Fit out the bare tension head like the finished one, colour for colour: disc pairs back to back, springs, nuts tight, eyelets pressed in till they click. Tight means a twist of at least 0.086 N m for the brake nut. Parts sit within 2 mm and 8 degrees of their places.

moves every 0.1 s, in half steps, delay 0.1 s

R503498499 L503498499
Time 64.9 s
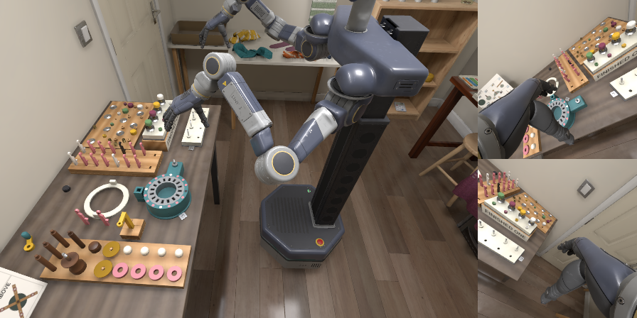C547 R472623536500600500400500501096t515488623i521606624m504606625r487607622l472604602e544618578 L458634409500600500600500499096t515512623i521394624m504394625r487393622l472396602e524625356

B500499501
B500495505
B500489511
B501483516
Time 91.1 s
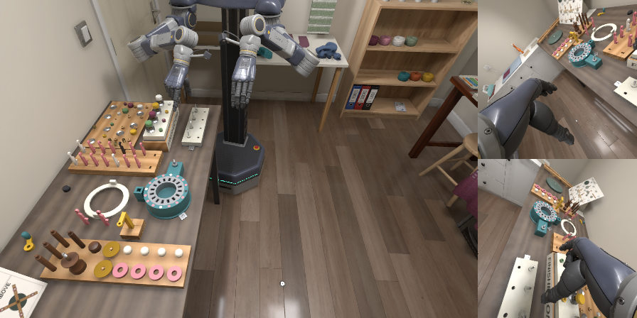C547 R441650467500600500463500407072t515488623i516606624m506544574r490540566l478539560e389625533 L499634452500600500526500597096t515512623i521394624m504394625r487393622l472396602e567625503

B500532509
B499542511
B499550513
B499556515
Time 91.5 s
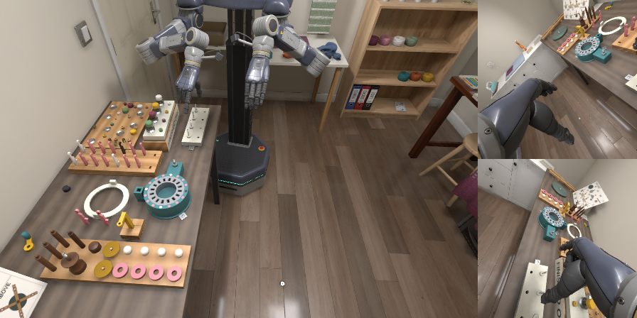C547 R457650463501600500465500406072t515488623i516606624m506544574r490540566l478539560e404625527 L514634450500600500523500597096t515512623i521394624m504394625r487393622l472396602e582625502

B499558516
B499558516
B499555515
B499551513
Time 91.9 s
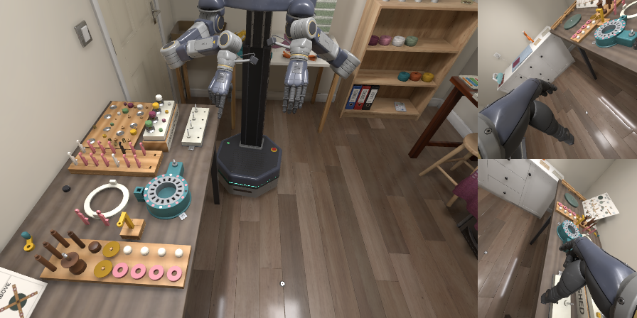C547 R489650455500600500469500405072t515488623i516606624m506544574r490540566l478539560e432625518 L547634445500600500519500598096t515512623i521394624m504394625r487393622l472396602e611625501

B500543512
B500534509
B500523506
B500512503
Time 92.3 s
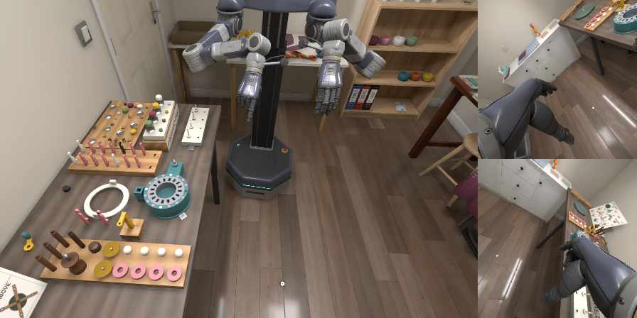C547 R514650451500600500473500404072t515488623i516606624m506544574r490540566l478539560e454625511 L573635443499600500515500599096t515512623i521394624m504394625r487393622l472396602e634625501

B502505502
B507505503
B514511505
B522518507
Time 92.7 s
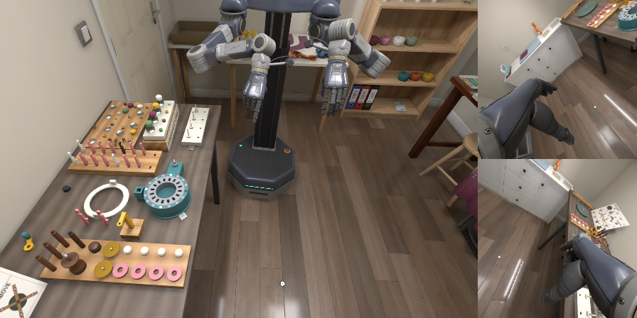C547 R517650450500600500474500404072t515488623i516606624m506544574r490540566l478539560e458626509 L576634442500600500514500599096t515512623i521394624m504394625r487393622l472396602e638625500

B528524509
B534530512
B539534514
B543537515
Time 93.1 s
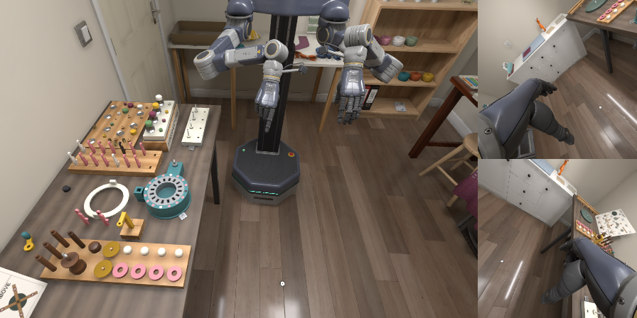C547 R530650435500600500476500403072t515488623i516606624m506544574r490540566l478539560e469626493 L589635429500600500511500599096t515512623i521394624m504394625r487393622l472396602e649625490

B546539516
B549542517
B551544518
B551545519
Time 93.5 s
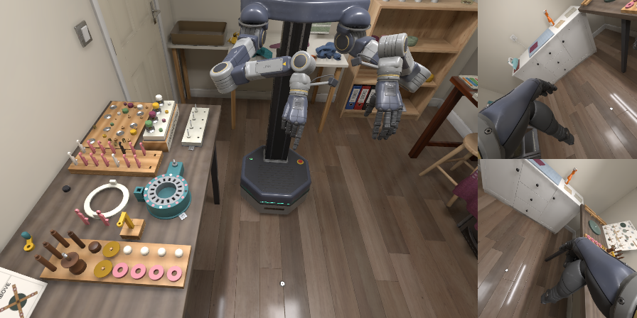C547 R552650412500600500481500402072t515488623i516606624m506544574r490540566l478539560e488625467 L611634410500600500506500600096t515512623i521394624m504394625r487393622l472396602e668625472

B551544518
B550543518
B548541517
B545538516
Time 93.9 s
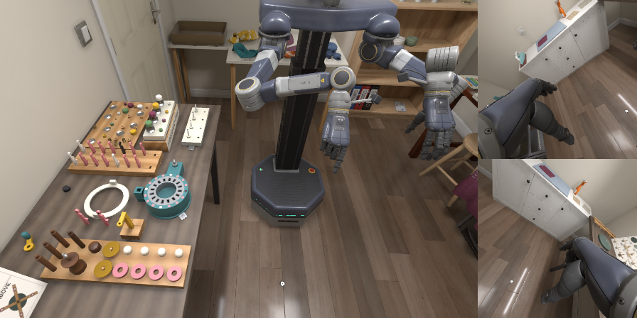C547 R579650388500600500487500401072t515488623i516606624m506544574r490540566l478539560e511625439 L638635388500600500501500600096t515512623i521394624m504394625r487393622l472396602e691625455

B541535514
B536531513
B531526511
B525521509
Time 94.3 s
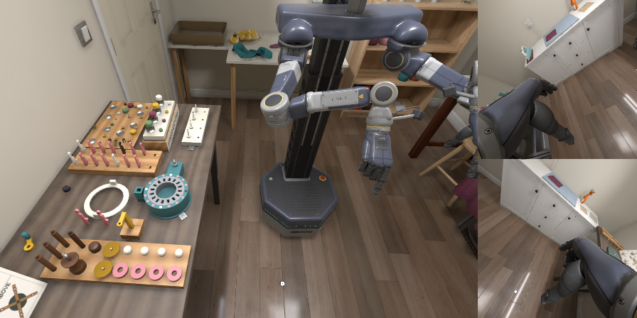C547 R601651369500600500491500400072t515488623i516606624m506544574r490540566l478539560e531625417 L660635372500600500496500600096t515512623i521394624m504394625r487393622l472396602e710625441

B518515506
B511509504
R494498506500500500500
hold
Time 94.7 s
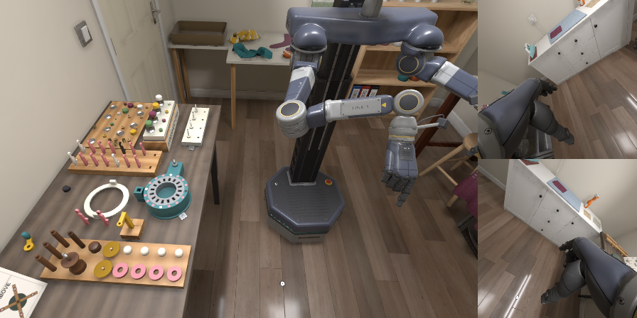C547 R611650361500600500493500400072t515488623i516606624m506544574r490540566l478539560e541625407 L671635365500600500494500600096t515512623i521394624m504394625r487393622l472396602e719625435

hold
hold
hold
hold
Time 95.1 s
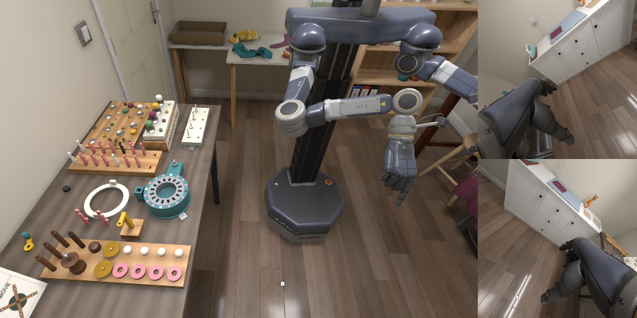C547 R611650362500600500493500400072t515488623i516606624m506544574r490540566l478539560e541625407 L670634366500600500494500600096t515512623i521394624m504394625r487393622l472396602e719625435

hold
hold
hold
hold
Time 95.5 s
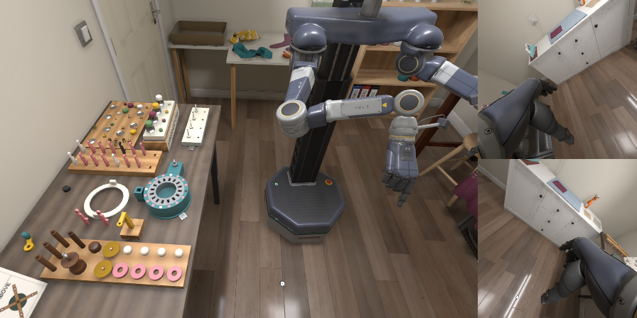C547 R611650361500600500493500400072t515488623i516606624m506544574r490540566l478539560e541625407 L670634365500600500494500600096t515512623i521394624m504394625r487393622l472396602e719625435

hold
hold
R499502502 L499502502
R499508502e502510501 L499508502e498510499
R499516502e501518498 L499514502e496516498
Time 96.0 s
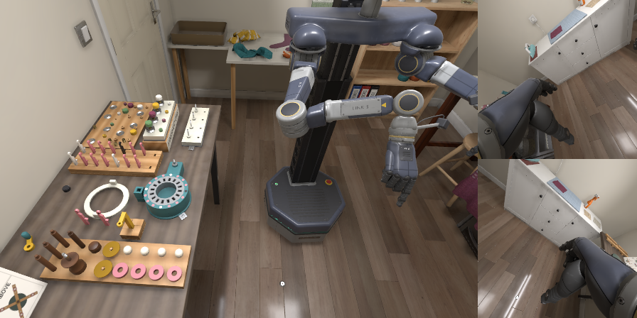C547 R611651361500600500493500400072t515488623i516606624m506544574r490540566l478539560e541625407 L670635365500600500494500600096t515512623i521394624m504394625r487393622l472396602e719625435

R499522502e501524498 L498522504e499524497
R499526502e501528498 L498526504e499528497
R499532502e500534500 L499532502e498534499
R498538504e502540501 L499538502e498540499
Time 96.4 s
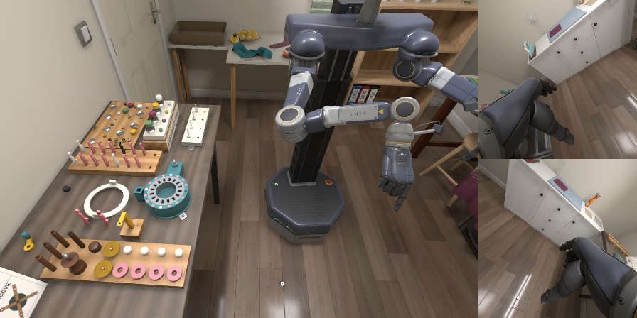C547 R611657361500600500493500400072t515488623i516606624m506544574r490540566l478539560e541631407 L670641365500600500494500600096t515512623i521394624m504394625r487393622l472396602e719630435

R498544504e500544500 L498544504e498544499
R499550502e500548500 L499548502e500548500
R499550502e500550500 L499552502e498550499
R499546502e502548501 L499548502e498548499
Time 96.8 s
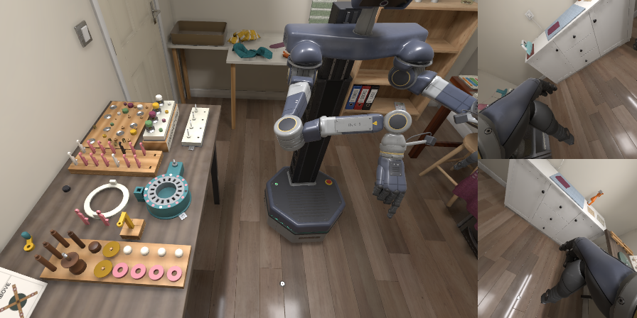C547 R611667361500600500493500400072t515488623i516606624m506544574r490540566l478539560e541640407 L670651365500600500494500600096t515512623i521394624m504394625r487393622l472396602e719640435

R499540502e500544500 L499540502e498542499
R499538502e500540500 L498536504e499540497
R498542504e500544500 L498540504e498544499
R499538502e500542500 L499540502e498542499
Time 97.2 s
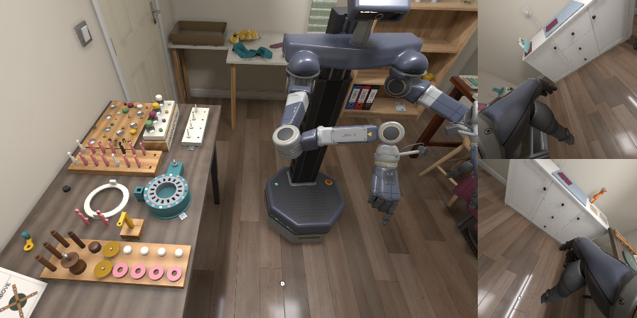C547 R611677361500600500493500400072t515488623i516606624m506544574r490540566l478539560e541650407 L670661365500600500494500600096t515512623i521394624m504394625r487393622l472396602e719650435

R499538502e500540500 L499540502e498540499
R499538502e500538500 L499538502e498538499
R499536502e500538500 L499536502e498538499
R499534502e500538500 L499534502e499536497
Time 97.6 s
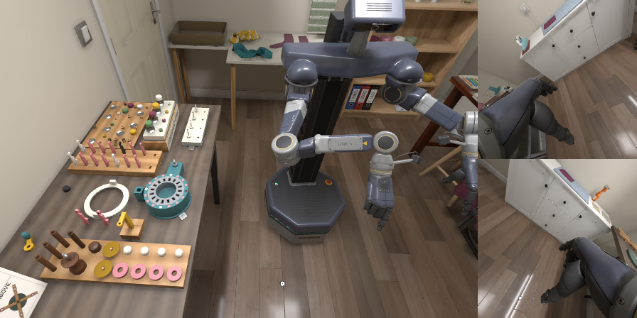C547 R611686361500600500493500400072t515488623i516606624m506544574r490540566l478539560e541659407 L670670365500600500494500600096t515512623i521394624m504394625r487393622l472396602e719659435

R499536502e501540498 L499536502e499538497
R499540502e500544500 L499540502e499542497
R499544502e500546500 L498542504e498546499
R498542504e500544500 L498540504e498544499
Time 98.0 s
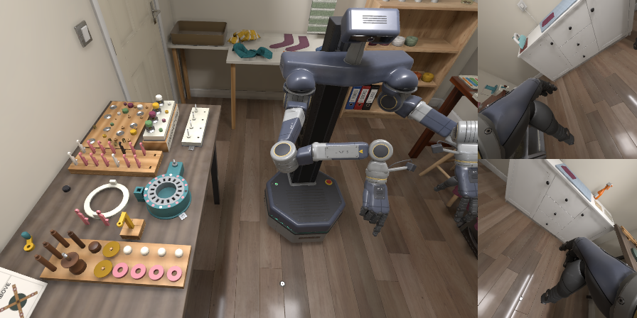C547 R611695361500600500493500400072t515488623i516606624m506544574r490540566l478539560e541668407 L670679365500600500494500600096t515512623i521394624m504394625r487393622l472396602e719668435

R498542504e500544500 L497542501e498542499
R499540502e500542500 L499540502e498542499
R499538502e500540500 L499538502e498540499
R499536502e500538500 L499538502e498538499
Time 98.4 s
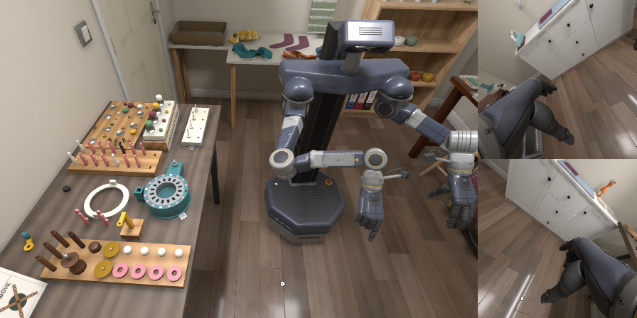C547 R611703361500600500493500400072t515488623i516606624m506544574r490540566l478539560e541677407 L670687365500600500494500600096t515512623i521394624m504394625r487393622l472396602e719677435

R499538502e500540500 L499538502e498538499
R499538502e500540500 L499536502e498540499
R499536502e500538500 L499536502e498538499
R499532502e501536498 L499532502e499534497
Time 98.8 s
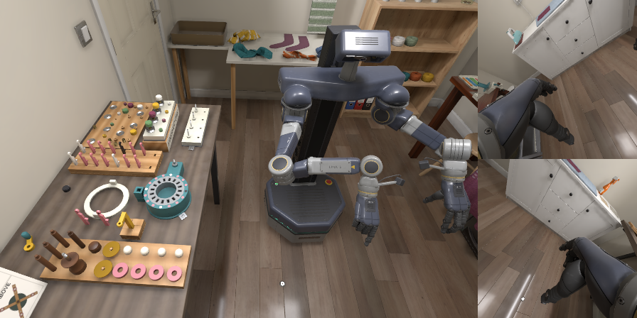C547 R611713361500600500493500400072t515488623i516606624m506544574r490540566l478539560e541686408 L670697365500600500494500600096t515512623i521394624m504394625r487393622l472396602e719686435

R499536502e501538498 L499536502e499538497
R499544502e500544500 L499542502e498546499
R499542502e500544500 L499542502e498542499
R499540502e500544500 L498542504e498542499
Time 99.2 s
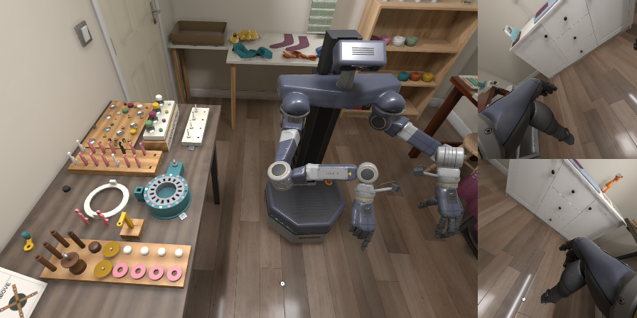C547 R611722361500600500493500400072t515488623i516606624m506544574r490540566l478539560e541695407 L670706365500600500494500600096t515512623i521394624m504394625r487393622l472396602e719695435

R499540502e500542500 L499540502e498542499
R499540502e500542500 L499538502e498540499
R497536501e500540500 L499536502e498538499
R499534502e501538498 L499534502e498538499
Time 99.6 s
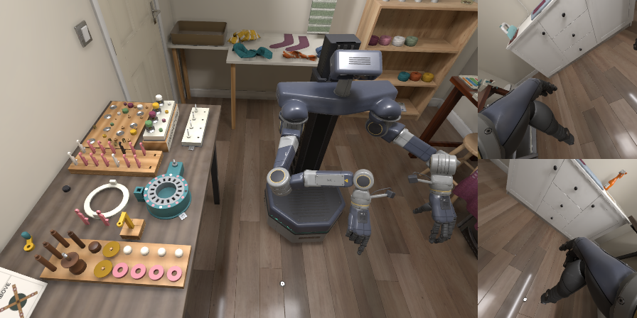C547 R611731361500600500493500400072t515488623i516606624m506544574r490540566l478539560e541704407 L670715365500600500494500600096t515512623i521394624m504394625r487393622l472396602e719704435

R499538502e501540498 L499538502e498540499
R499544502e500544500 L499542502e498544499
R499542502e500542500 L499540502e498542499
R499538502e502540501 L499538502e498540499
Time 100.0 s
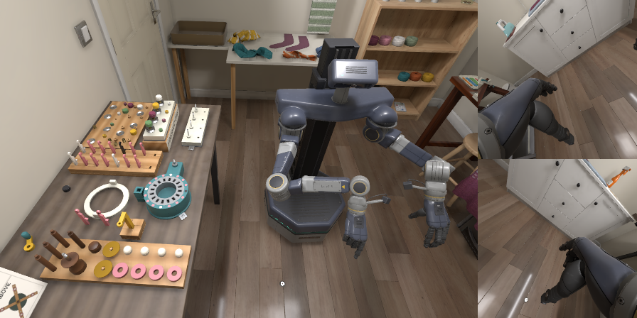C547 R611740361500600500493500400072t515488623i516606624m506544574r490540566l478539560e541713407 L670724365500600500494500600096t515512623i521394624m504394625r487393622l472396602e719713435

R499532502e503536499 L499534502e498534499
R499530502e501534498 L499530502e499532497
R500526500e502532496 L499526502e498532495
R500522500e503528499 L499522502e497526496
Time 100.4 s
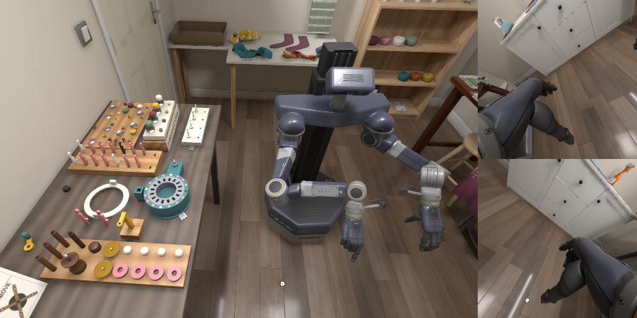C547 R611747361500600500493500400072t515488623i516606624m506544574r490540566l478539560e541721407 L670731365500600500494500600096t515512623i521394624m504394625r487393622l472396602e719721435

R499516502e502520501 L499516502e498518499
R498510504e500510500 L499508502e498510499
L499504502
hold
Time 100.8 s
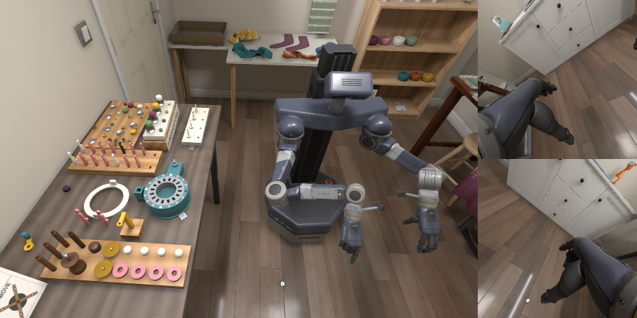C547 R611750361500600500493500400072t515488623i516606624m506544574r490540566l478539560e541725407 L670734365500600500494500600096t515512623i521394624m504394625r487393622l472396602e719725435

hold
hold
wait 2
R500506500e502508501 L499506502e498506499
R500516500e502518501 L499516502e498518499
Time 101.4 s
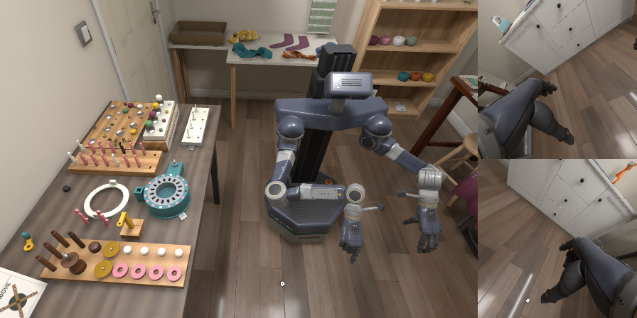C547 R611750361500600500493500400072t515488623i516606624m506544574r490540566l478539560e541725407 L670734365500600500494500600096t515512623i521394624m504394625r487393622l472396602e719725435

R499528502e500530500 L499528502e500530500
R499540502e500540500 L499540502e500540500
R499546502e499546502 L499548502e500546500
R499546502e500546500 L499546502e500546500
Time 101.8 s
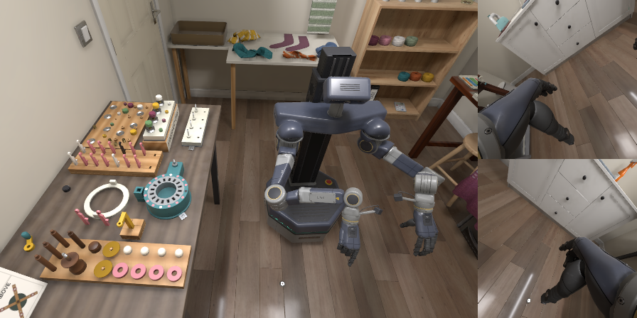C547 R611758361500600500493500400072t515488623i516606624m506544574r490540566l478539560e541731407 L670742366500600500494500600096t515512623i521394624m504394625r487393622l472396602e719731435

R499544502e500544500 L499542502e500544500
R500540500e500542500 L500540500e498542499
R500536500e500538500 L500536500e498538499
R499536502e500538500 L499536502e498538499
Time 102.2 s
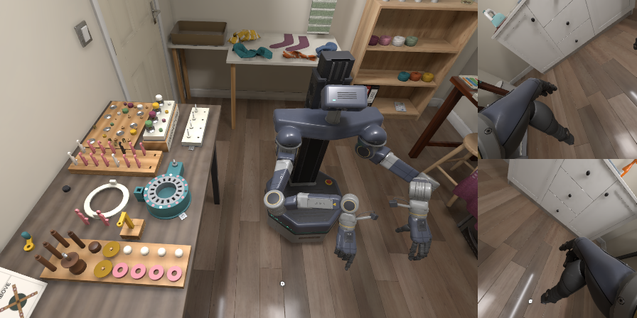C547 R611768361500600500493500400072t515488623i516606624m506544574r490540566l478539560e541741407 L670752365500600500494500600096t515512623i521394624m504394625r487393622l472396602e719741435

R499536502e500540500 L499536502e498538499
R499536502e500540500 L499536502e498538499
R499534502e500536500 L499534502e498536499
R499532502e500534500 L499532502e498534499
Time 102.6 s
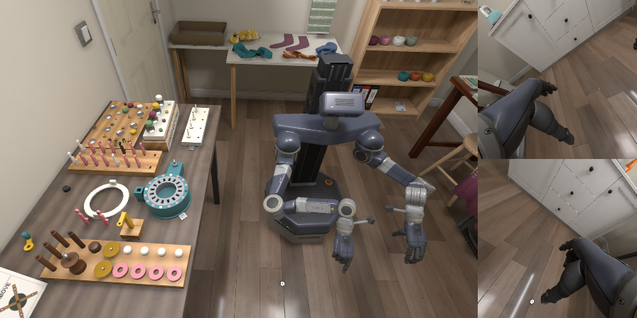C547 R611776361500600500493500400072t515488623i516606624m506544574r490540566l478539560e541749407 L670760365500600500494500600096t515512623i521394624m504394625r487393622l472396602e719749435

R500532500e500534500 L499532502e498534499
R500532500e501534498 L499530502e499534497
R499528502e501534498 L499528502e499532497
R499520502e501528498 L500520500e497526496
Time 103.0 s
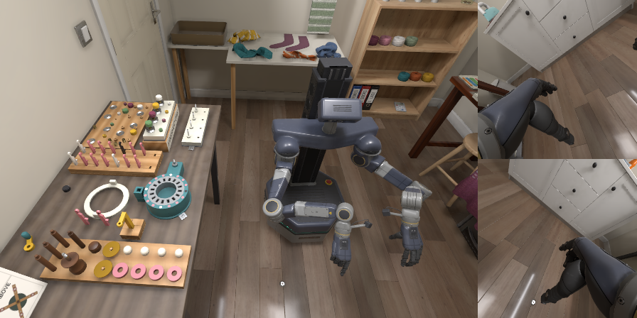C547 R611784361500600500493500400072t515488623i516606624m506544574r490540566l478539560e541757407 L670767366500600500494500600096t515512623i521394624m504394625r487393622l472396602e719757435

L500508500
hold
hold
hold
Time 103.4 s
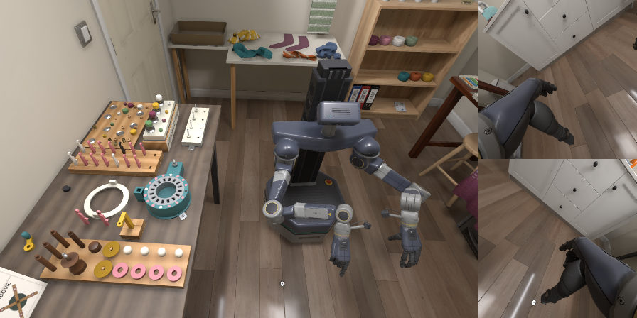C547 R611785361500600500493500400072t515488623i516606624m506544574r490540566l478539560e541760407 L670769365500600500494500600096t515512623i521394624m504394625r487393622l472396602e719760435

L499500502
hold
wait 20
R491518504500502500500t500504501i499499500
R479538509500504500500t500515502i499491502
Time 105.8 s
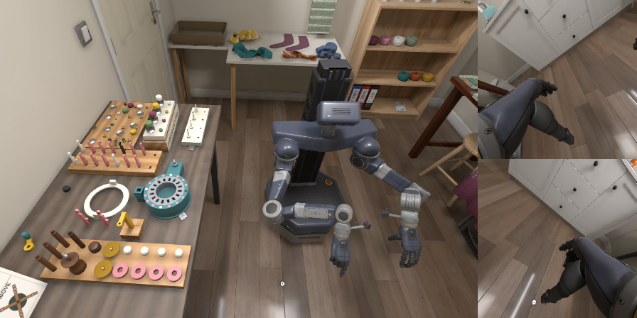C547 R611786361500600500493500400072t515488623i516606624m506544574r490540566l478539560e541760407 L670769366500600500494500600096t515512623i521394624m504394625r487393622l472396602e719760435

R466562511500506500500t500518497i499485501
R457578515500508500500t500515494i500485497
R452590517500508500500t500512486i500489491e454552534
R451592519500508500500t501510486i501488483e454550538
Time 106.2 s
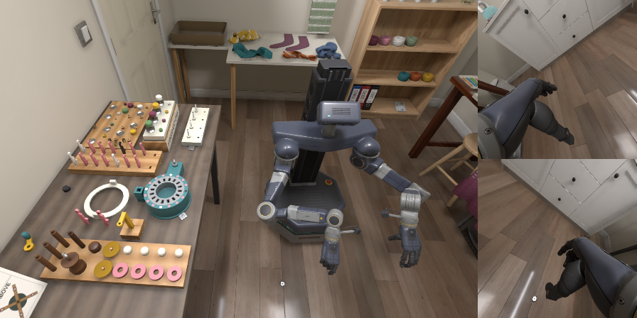C547 R603801364500600500488500401043t515508619i515588623m506544574r490540566l478539560e535769411 L670769365500600500494500600096t515512623i521394624m504394625r487393622l472396602e719760435

R451594519500508500500t501505491i501493488e458552543
R451594519500508500500t501503496i501497493e462552548
R452594517500510500500t500502499i500500501e466550550
R452594517500510500500t500506499i500495500m500500498r500500498l500500498e468546551
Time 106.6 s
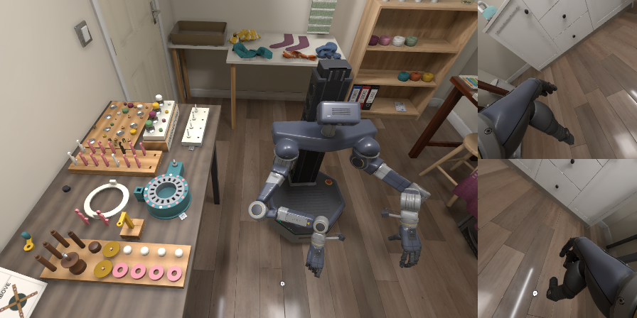C547 R592822368500600500482500402030t516516608i516579609m506544574r490540566l478539560e525780421 L670769366500600500494500600096t515512623i521394624m504394625r487393622l472396602e719760435

R451592519500510500500t500501500i500498499m500500499r500500499l501500500e471542553
R451592519500508500500t500504499i501494496m500500498r500500498l501500498e475540554
R452594517500508500500t500497500i500502499m500500501r500500501l500500501e477536554
R452594517500510500500l500500501e484532550
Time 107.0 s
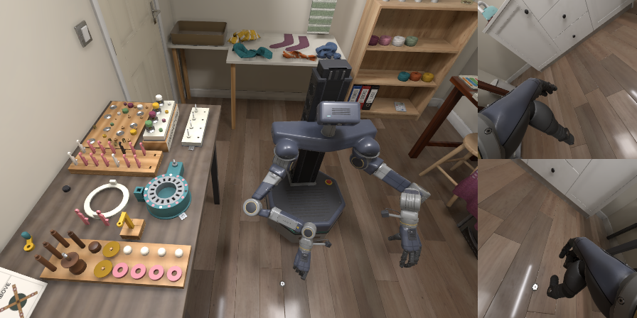C547 R582843371500600501475501403024t516520607i516574607m506544572r490540564l479539558e519790433 L670769366500600500494500600096t515512623i521394624m504394625r487393622l472396602e719760435

R452594517500510500500e487530548
R455596516499508502500i500501500m500500501e494530545
R460598515499508502500e502528538
R467598514500508500500e510528531
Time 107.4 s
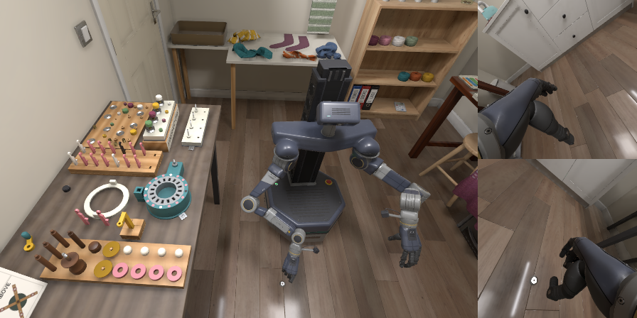C547 R572864375500600500469500405029t516516607i516577608m506544574r490540566l479539560e516797443 L670769366500600500494500600096t515512623i521394624m504394625r487393622l472396602e719760435

R474602511498506499500e517528523
R478604506498504499500e525528513
R485600506e533526507
R491594504e538526501
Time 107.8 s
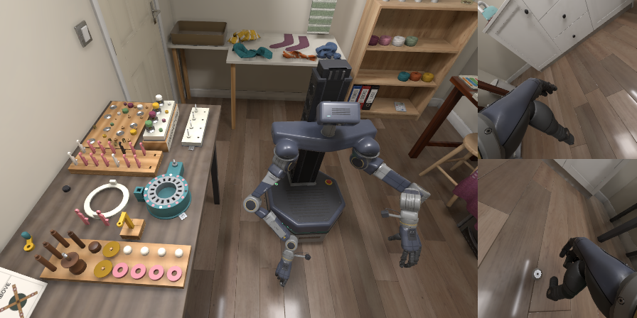C547 R566888377500600500465500406029t516516607i516577608m506544574r490540566l479539560e519803449 L670769366500600500494500600096t515512623i521394624m504394625r487393622l472396602e719760435

R496574503e536520497
R497552501
R499526502
hold
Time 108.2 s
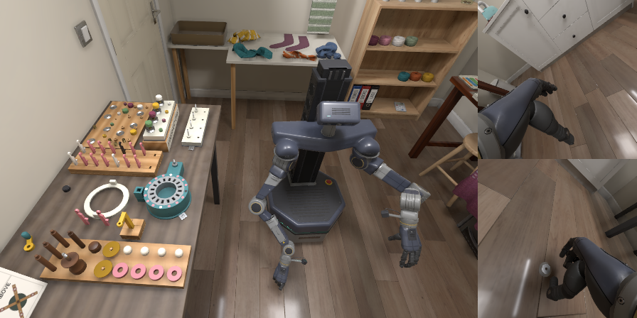C547 R565903377500600500465500406029t516516607i516577608m506544574r490540566l479539560e527807449 L670769365500600500494500600096t515512623i521394624m504394625r487393622l472396602e719760435

hold
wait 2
R499498497
R500498496
hold
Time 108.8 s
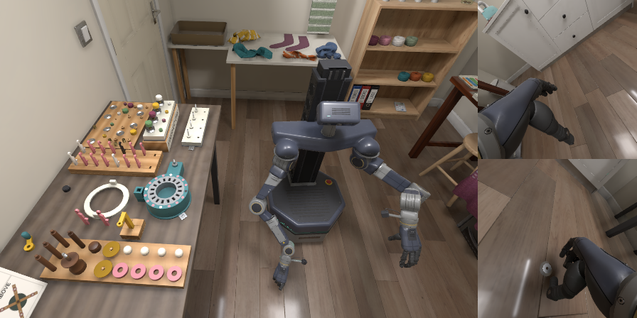C547 R565903377500600500465500406029t516516607i516577608m506544574r490540566l479539560e527808449 L670769366500600500494500600096t515512623i521394624m504394625r487393622l472396602e719760435

hold
hold
R504512500
R507526499
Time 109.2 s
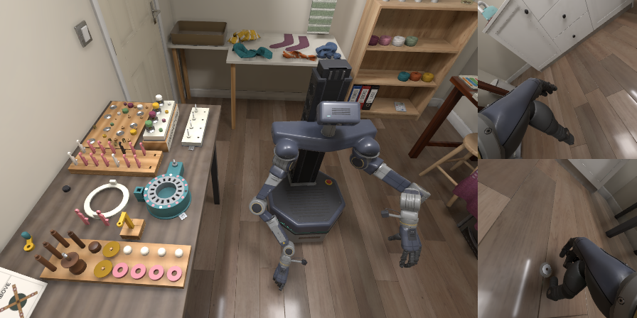C547 R565903377500600500465500406029t516516607i516577608m506544574r490540566l479539560e528808448 L670769366500600500494500600096t515512623i521394624m504394625r487393622l472396602e719760435

R506534501
R504536500
R503528499
R500516500
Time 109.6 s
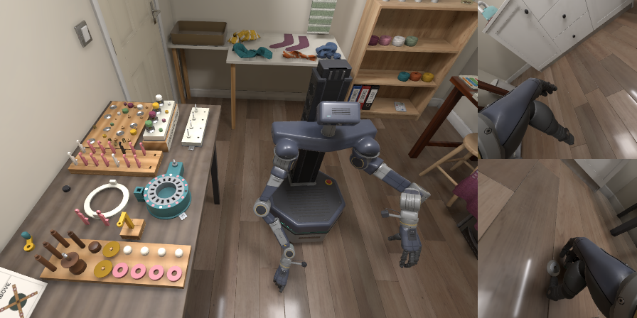C547 R566910377500600500465500406029t516516607i516577608m506544574r490540566l479539560e533810447 L670769365500600500494500600096t515512623i521394624m504394625r487393622l472396602e719760435

R500508500
R500506500
hold
hold
R499502502
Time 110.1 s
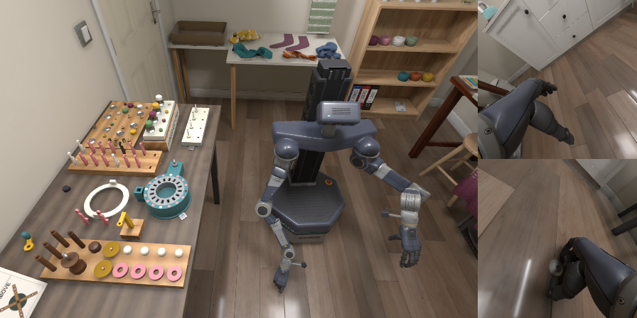C547 R567912376500600500465500406029t516516607i516577607m506544574r490540566l479539560e535810446 L670769366500600500494500600096t515512623i521394624m504394625r487393622l472396602e719760435

R499500502
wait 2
Rt501506499i500495500
hold
Ri501495500
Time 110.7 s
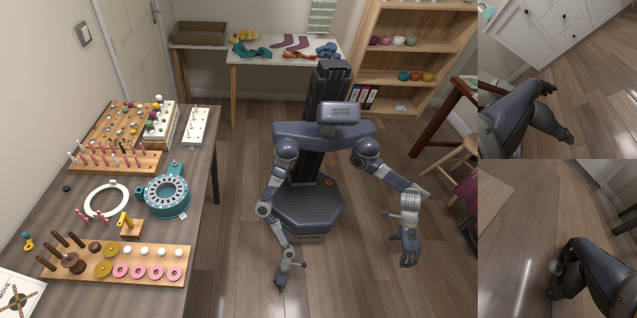C547 R567912377500600500465500406028t516517607i516576608m506544574r490540566l479539560e535810446 L670769366500600500494500600096t515512623i521394624m504394625r487393622l472396602e719760435

Rt500502500i500495500
Rt500501500i501495500
Rt500499500i501495500
Rt500496500i501495500
